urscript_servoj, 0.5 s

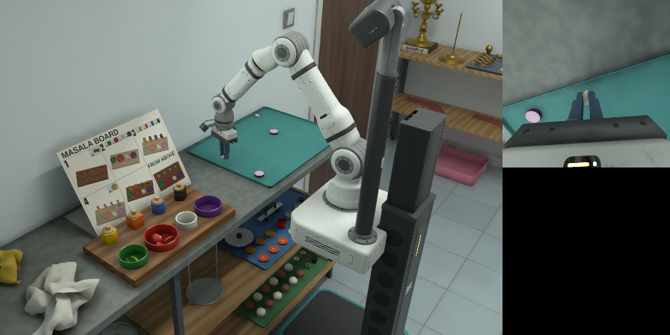R joints -3 33 106 0 41 -73, 582 31 51, 0 0 -100, 97 -24 0, 10. Torso joints 494. Base. Camera -558 1335 1043, 52 -68 -52, -79 -61 1
servoj([-0.0593, 0.5792, 1.8429, 0.0023, 0.7218, -1.2694])
rq_move(232)
set_torso([0.494])
set_base([0.000, 0.000, 0.0000])

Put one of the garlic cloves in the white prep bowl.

servoj([-0.3350, 0.4597, 1.9323, 0.0026, 0.7504, -0.8343])
rq_move(234)
set_base([0.000, 0.000, -0.0001])
